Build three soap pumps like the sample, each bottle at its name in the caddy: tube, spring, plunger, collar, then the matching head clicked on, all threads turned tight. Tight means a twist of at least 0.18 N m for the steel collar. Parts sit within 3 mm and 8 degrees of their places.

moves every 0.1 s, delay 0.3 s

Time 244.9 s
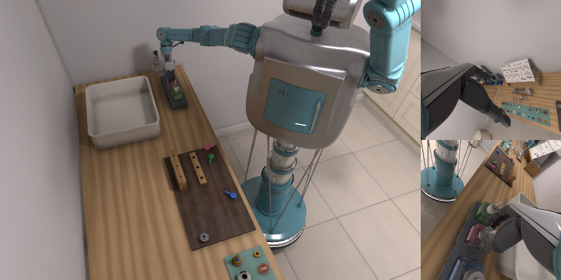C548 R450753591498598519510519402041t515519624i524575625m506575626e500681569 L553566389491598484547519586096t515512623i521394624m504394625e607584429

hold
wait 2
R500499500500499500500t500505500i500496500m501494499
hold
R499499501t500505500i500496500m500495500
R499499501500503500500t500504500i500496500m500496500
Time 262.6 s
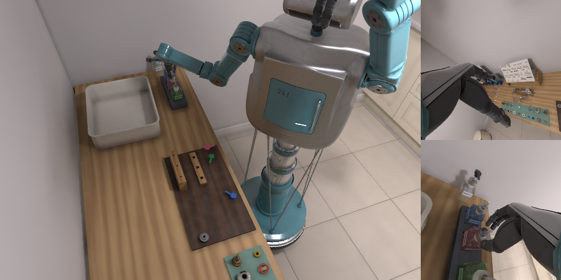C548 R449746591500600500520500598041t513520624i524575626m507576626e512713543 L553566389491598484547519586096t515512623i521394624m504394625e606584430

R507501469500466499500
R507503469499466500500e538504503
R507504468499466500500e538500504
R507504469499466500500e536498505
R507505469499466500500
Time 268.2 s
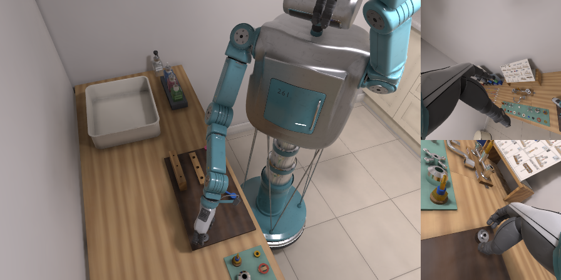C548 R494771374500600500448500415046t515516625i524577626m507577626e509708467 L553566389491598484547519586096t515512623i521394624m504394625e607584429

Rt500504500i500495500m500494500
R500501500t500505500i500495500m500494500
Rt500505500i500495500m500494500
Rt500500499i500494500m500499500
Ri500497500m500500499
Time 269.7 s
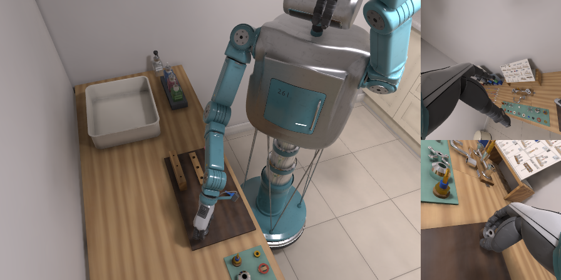C548 R493770380500600500452500413028t515524624i524566626m506567626e505711474 L553566389491598484547519586096t515512623i521394624m504394625e607584429

R488477558501490500500m500492497
R488477557501490499500
R488477557501489499500
R487478558500489499500
R487478558500489500500
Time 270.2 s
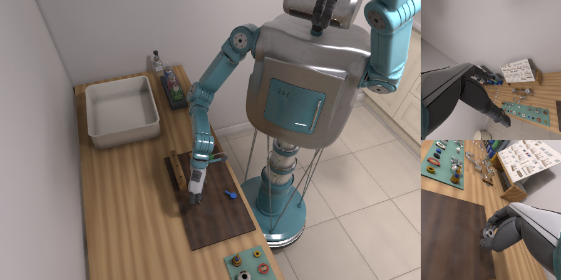C548 R487757410499600500469500405027t515524624i524566625m506567626e489711506 L553566389491598484547519586096t515512623i521394624m504394625e607584428

R487478558501490500500
R487479556501490499500
R490484543500492499500e475420526
R493489529500495500500e478424503 Le499500502
R494493522500496500500e478420482
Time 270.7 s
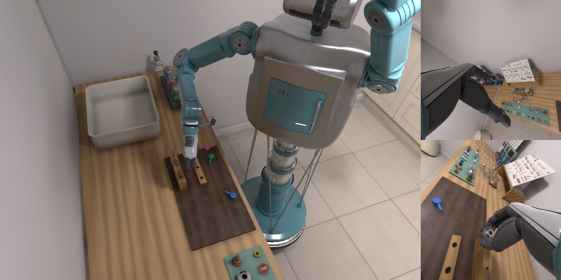C548 R481745441499600500488500401027t515524624i524566625m506567626e474688536 L553566389491598484547519586096t515512623i521394624m504394625e607584428

R496493521500495500500e486424475
R496493524501495499500
R493492531501495499500
R492492538500494500500
R492492542500494500500
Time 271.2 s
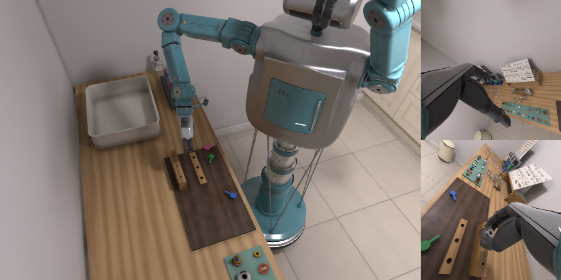C548 R478739458499600499500499400027t515524624i524566625m507567626e463647537 L553566389491598484547519586096t515512623i521394624m504394625e607584429

R490493548501493500500
R488494555501491500500
R488496560501490500500
R488498562501490500500
R487500563501489500500
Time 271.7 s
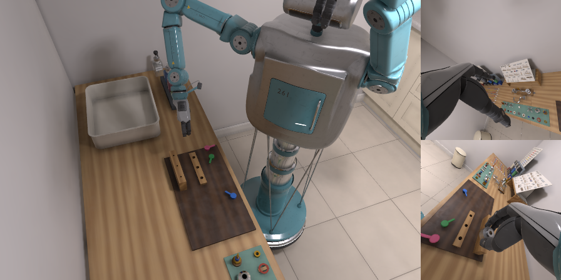C548 R474735478500600499511499401027t515524624i524566625m507567626e469629545 L553566389491598484547519586096t515512623i521394624m504394625e607584429

R487502562501489499500
R487504562501489499500
R487504562501490500500
R487504561501490500500
R487504561501489500500
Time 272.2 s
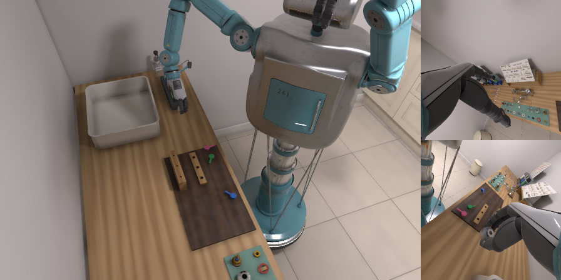C548 R468734510500600500530500405027t515524624i524566625m507567626e480623557 L553566389491598484547519586096t515512623i521394624m504394625e607584429

R487504561501489500500
R487503560500490500500
R488504559500490500500
R488506557501490500500
R490509546501492500500
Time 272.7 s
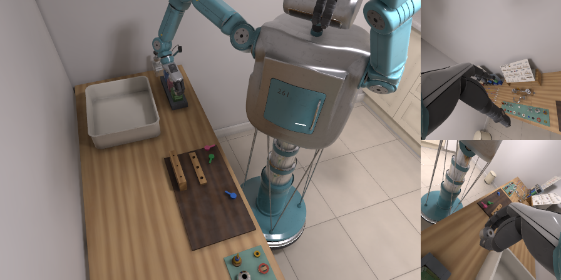C548 R462735544500600500548500412027t515524624i524566625m507567626e482627560 L553566389491598484547519586096t515512623i521394624m504394625e607584429

R492511533501494500500
R495508518501496501500
hold
R500501501
hold
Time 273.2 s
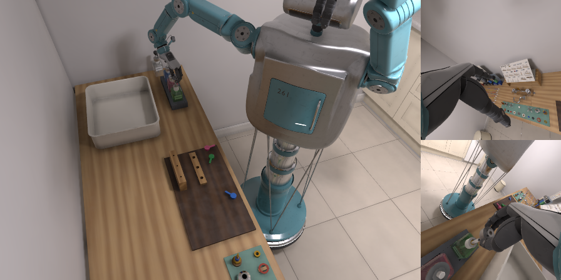C548 R457739570501600499561499421027t515524624i524566625m506567626e476641558 L553566389491598484547519586096t515512623i521394624m504394625e607584429

hold
hold
hold
hold
R500501500499500500500
R500502500
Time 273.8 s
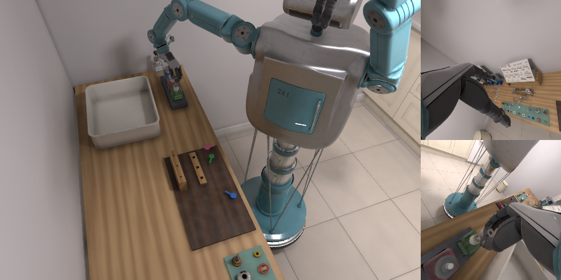C548 R456740572500600500562500422027t515524624i524566625m506567626e476642558 L553566389491598484547519586096t515512623i521394624m504394625e607584429

R500506500499500500500
R500508500
R498508499e488511486
R499510500e483513478
R502513500502500501500e488511484
R502513499503500503500 Le500500501
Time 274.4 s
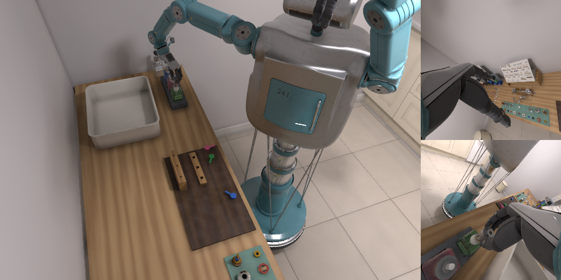C548 R456742572500600499562499422027t515524624i524566625m507567626e475645557 L553566389491598484547519586096t515512623i521394624m504394625e607584429

R502510499504500503500
R502507499504500503500
R501505499
R500503500501500501500e498501496
R499502501e497503495
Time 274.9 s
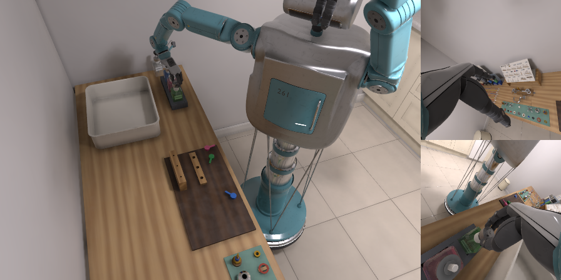C548 R456748571497600503562504422027t515524624i524566625m507567626e470648551 L553566389491598484547519586096t515512623i521394624m504394625e607584429

R499501502e497505496
R498501502498500499500
R499502502496500497500t501515496m500491496
R499502501496500497500
R500502500497500497500
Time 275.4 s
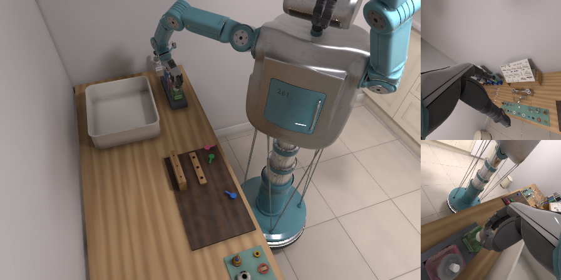C548 R456750572495600505562507422027t515524624i524566625m506567626e470648550 L553566389491598484547519586096t515512623i521394624m504394625e607584429

R500501500498500498500
hold
hold
hold
hold
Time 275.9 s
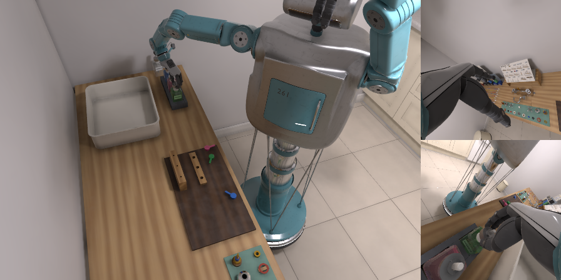C548 R456750572500600499562499422027t515524624i524565625m507566625e468657547 L553566389491598484547519586096t515512623i521394624m504394625e607584429

R500501500500509500500
R500501500500520500500
R501500500500531500500
R501501500500539500500
R501501500500543500500
R500500500500544500500
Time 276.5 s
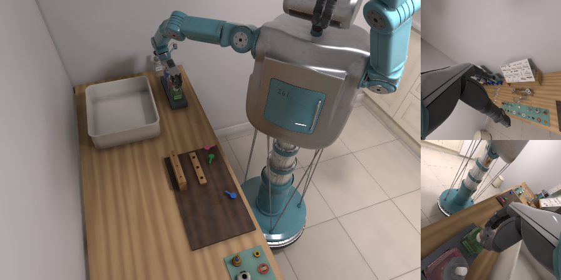C548 R456751572500600499551499414027t514524624i524565625m507566625e468658547 L553566389491598484547519586096t515512623i521394624m504394625e607584429

R500501499500545501500
R500501500500545501500e499488499
R500500500500544500500t503515497m499491497 Le500500499
R500501500500549500500
R500501500500547500500
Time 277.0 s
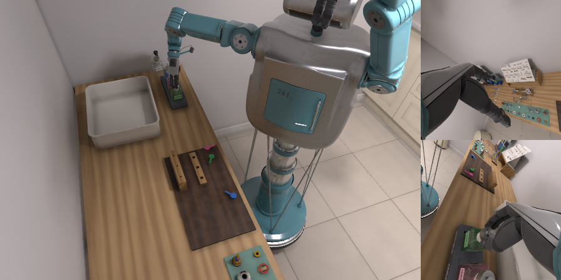C548 R456751572499600500475499403027t514524624i524565625m507566625e469653549 L553566389491598484547519586096t515512623i521394624m504394625e607584429

R500501500500544500500
R500501500500544500500
R501501499500542500500
R501501499500534500500
R500501500500525500500
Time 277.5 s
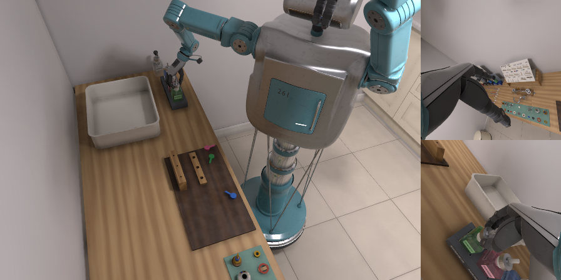C548 R456751572498600501412499452027t515524624i524565625m506566625e468645547 L553566389491598484547519586096t515512623i521394624m504394625e607584429

R500501500500514500500
hold
hold
hold
Rt501508499i499497500m500496499
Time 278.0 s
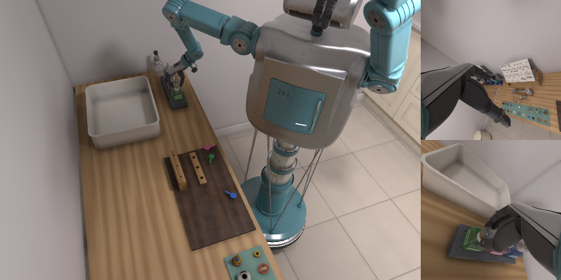C548 R456751571499600501400499506027t515524624i524565625m506566625e468639547 L553566389491598484547519586096t515512623i521394624m504394625e607584429

R499502500500496500500t499500500i500499500m500499500
R499502500500488500500t500499500i500501500m500501500
R500502501500478500500t500499500i500502500m500502500
R499501501500465500500t500498500i500502500m500502500
R499500501500455500500t500498500i500503500m500503500
R500500500500451500500t500495500i500507500m500506500
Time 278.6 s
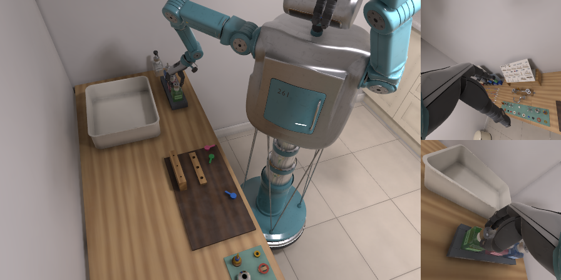C548 R456751571499600501400499500029t515522625i524566625m506567625e468640547 L553566389491598484547519586096t515512623i521394624m504394625e607584429

R500500500500451500500t500497500
R500500501500451500500
R500500501500452499500
R500500500500452499500t500501500
R500500500500452500500
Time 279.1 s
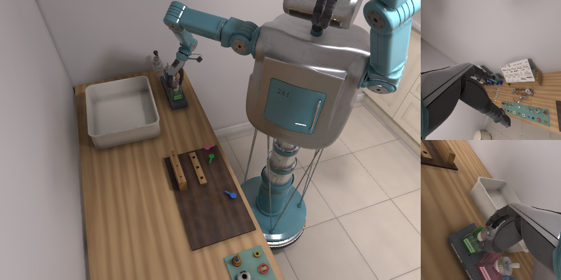C548 R456751571498600500429499429040t515518625i524573626m506574625e468649548 L553566389491598484547519586096t515512623i521394624m504394625e607584429

R500500500500451500500
R500500499500451500500
R500500500500452500500
R500500500501452500500
R500500500501452500500
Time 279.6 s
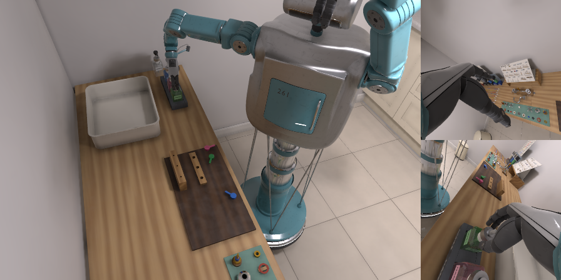C548 R456751571499600499512499401041t515519625i524575626m506575625e469656548 L553566389491598484547519586096t515512623i521394624m504394625e607584429

R500499501501452500500
R501500501501452499500
R501500501501451499500
R500500501500451500500
R500499501500451500500e502478502
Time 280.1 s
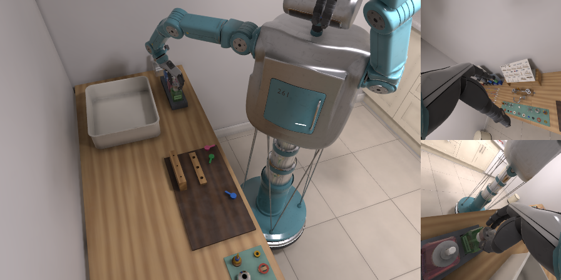C548 R456751571500600499585500447041t515519625i524575626m506575625e467654546 L553566389491598484547519586096t515512623i521394624m504394625e607584429

R500499501501451500500
R500500501501451500500
R500500501501451500500
R500500501501452500500
R500500501501452501500
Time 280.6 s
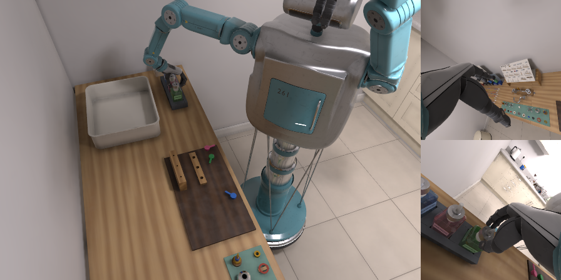C548 R456751571500600499594500534041t515519625i524575626m506575625e467643546 L553566389491598484547519586096t515512623i521394624m504394625e607584429

R500500501500452500500
R500499501500453500500
R500500501500455500500e502493500
R500500500500462500500 Le500500501
R499500499500470500500
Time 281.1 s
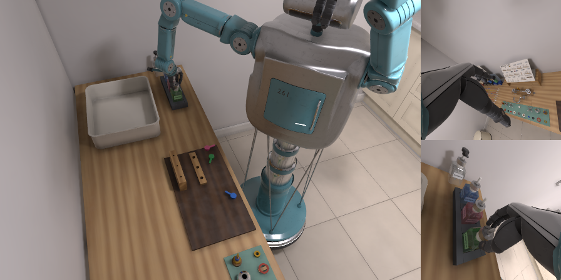C548 R456751572500600500532500595041t515519625i524575626m506575625e467634544 L553566389491598484547519586096t515512623i521394624m504394625e607584429

R499500500500482501500
hold
hold
hold
hold
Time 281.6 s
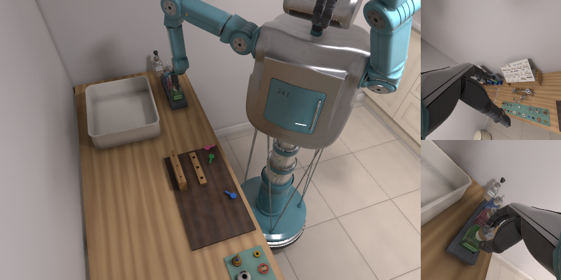C548 R456751572500600500471500596041t515519625i524575626m506575625e468632544 L553566389491598484547519586096t515512623i521394624m504394625e607584429

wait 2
R499499500500499500500t500505500i500495500m500495500
R498498500t500506500i500494500
Rt500506500i500494500m500495500
R499499500500502500500t500502500i500499500m500499500
R500500500500511500500t501508498i499496499m500496499
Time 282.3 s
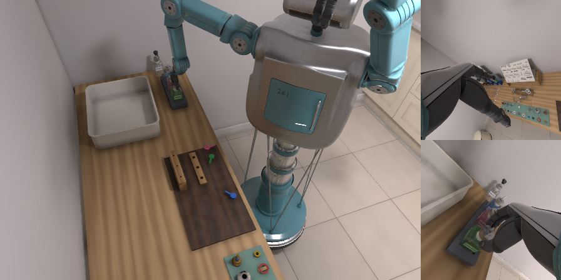C548 R456751572500600500470500595036t515521625i524572626m506573625e468632544 L553566389491598484547519586096t515512623i521394624m504394625e607584429

R500500500500521500500t502516496i499492498m500493498
R500500501500532500500t501511497i499494498m500495498
R500500501500540500500t502512497i499492498m500494498
R500500500500545500500t502514496i499492498
R500500499500548500500t503517495i499491498m499492497
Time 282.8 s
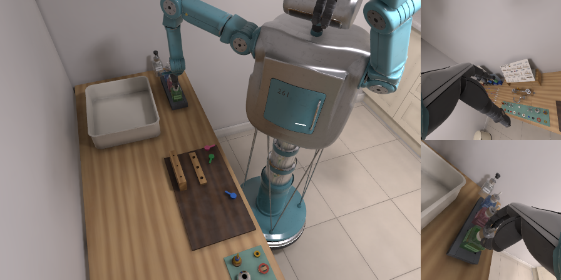C548 R456751572500600500491500600028t515526624i524569625m506569625e468632544 L553566389491598484547519586096t515512623i521394624m504394625e607584429

R501500499500550499500t503519494i499490497m499491497
R501501499499550499500t503521494i498488497m499490497
R501501499499550500500
R501500499500549500500
R500500499500549500500t503520494i499489497m500491497
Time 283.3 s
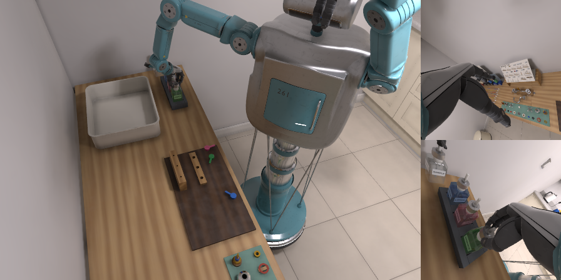C548 R456751572500600500569500572026t515527624i524568625m506568625e467637544 L553566389491598484547519586096t515512623i521394624m504394625e607584429

R500500500500549500500t502518495i499490498m500492497
R500500500500549500500t502517495
R500500499500549500500t502516496i499491498m500493498
R499501499500549501500t502515496i499492498
R499501500500549501500t502514497m500494498
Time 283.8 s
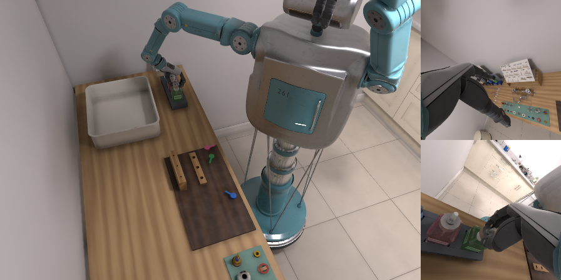C548 R456751572500600500599500490026t515527624i524568625m506568625e467647546 L553566389491598484547519586096t515512623i521394624m504394625e607584429

R499500500499549501500t502513497i498493498
R499500499499549501500t502512497m500495498
R500500500500549500500t502512497i499494498
R500500500500549500500
R499500500500549501500t502514496i499493498
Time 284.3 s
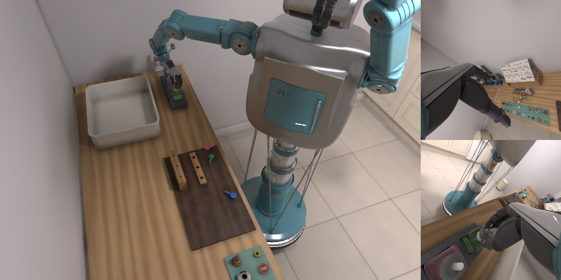C548 R456751572500600500553500415027t514526624i524568625m506568625e468656547 L553566389491598484547519586096t515512623i521394624m504394625e607584429

R499500500500549501500t502515496i499492498m500494498
R499500500500549501500t503517495i499491498m500493497
R499500500500549500500t503518495i499490498m500492497
R500500499500549500500
R500500499500548500500e500480499
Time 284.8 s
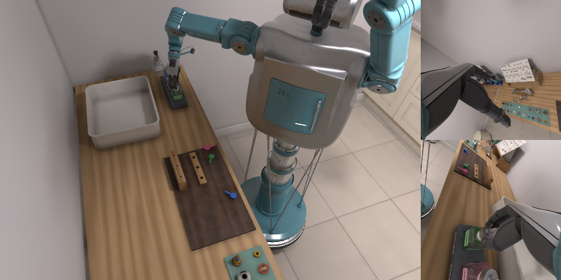C548 R456751572500600500466500406027t514526624i524568625m506568625e469654548 L553566389491598484547519586096t515512623i521394624m504394625e607584429

R500500500500548500500t502517495
R499500500500549501500
R500500500500549500500t502516496i498491498m500493498
R500500500500548500500
R500500500500540500500t502515496
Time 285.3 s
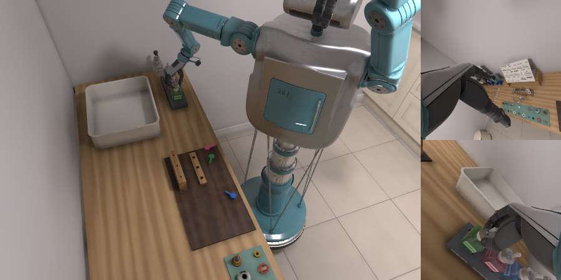C548 R456751572500600500405500469027t515527624i524568625m506568625e468645548 L553566389491598484547519586096t515512623i521394624m504394625e607584429

R500500500500530500500m500494498
R499500500501517500500t502514497i499492498
R500500500501507500500
hold
Rt502513497
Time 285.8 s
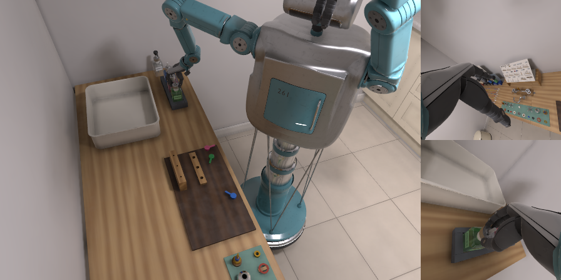C548 R456751572500600499408500540027t514526624i524568625m506568625e469636547 L553566389491598484547519586096t515512623i521394624m504394625e607584428

Rt502512497i499493498m500495498
hold
R499500500500499500500t501507498i499496499m500497499
Rt500501500i500499500m500499500
R500500500500495500500t500499500i500501500m500501500
R500500500500486500500t500499500i500502500m500502500
R500500501500474500500t500499500i500503500m500503500
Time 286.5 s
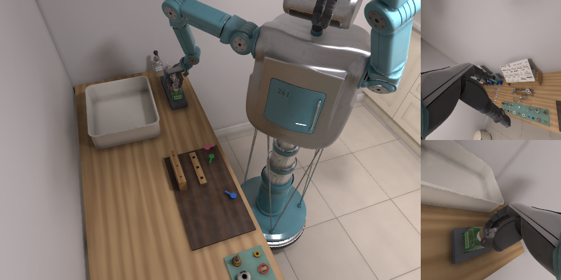C548 R456751572500600500409500542027t514526624i524568625m506568625e469636546 L553566389491598484547519586096t515512623i521394624m504394625e607584428

R499500501500462500500t500498500i500503500m500503500
R500500500500454500500t500494500i500505500m500505500
R500500500500451500500t501495500
R501500500500450500500i500502500m500502500
R501501500500449500500t501499500
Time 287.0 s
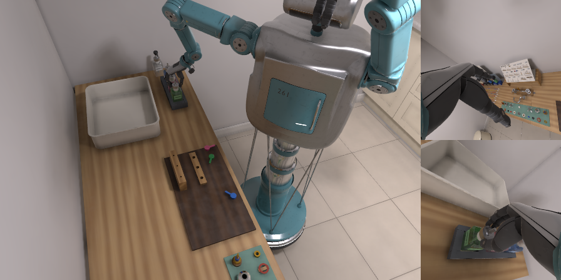C548 R455751572500600500400500507033t514523624i524571625m506571625e468639547 L553566389491598484547519586096t515512623i521394624m504394625e607584428

R501501500500450499500
R501500500500450499500
R500500500500450500500
R500500499500450500500
R500500500500450500500
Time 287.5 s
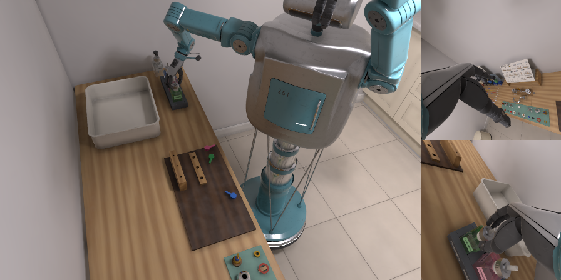C548 R456751572500600501435500424041t515518624i524575625m506575625e468650548 L553566389491598484547519586096t515512623i521394624m504394625e607584428

R500500500500451500500
R500500500500451499500
R500500500500450499500
R500500500500450500500
R500500500500450500500
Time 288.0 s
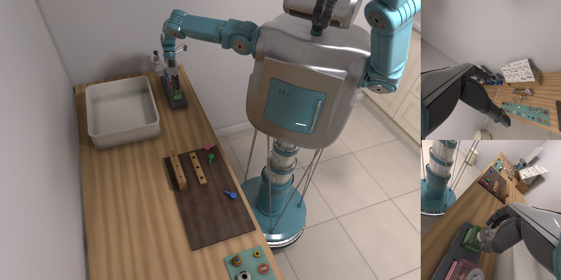C548 R456751572499600500522500402041t515518624i524575625m506575625e469657548 L553566389491598484547519586096t515512623i521394624m504394625e607584428

R501499500501450500500
R501500501501450500500
R500500501501450499500
R500500501501450499500
R500499501500450500500e502478502
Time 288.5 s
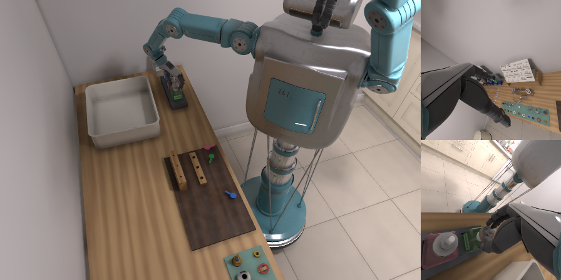C548 R456751572499600500595501468041t515518624i524575625m506575625e467650546 L553566389491598484547519586096t515512623i521394624m504394625e607584429

R501499501500450500500 Le499500502
R501500501501450500500
R500500501501450500500
R499500501501450500500
R500499501501451500500
